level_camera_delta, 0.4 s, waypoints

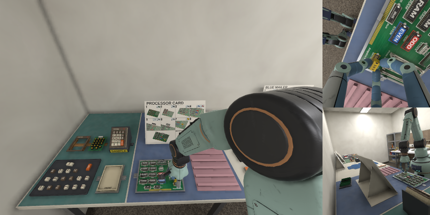R 78 645 297, 0 100 -1, -1 1 100, 18, tips 0 -18 146, 15 8 146, -14 8 146. Base. Camera 690, 0 56 83, 100 0 0

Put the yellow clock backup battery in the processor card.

R499504500500499500498t500502499i500500500m500499500 B500500500
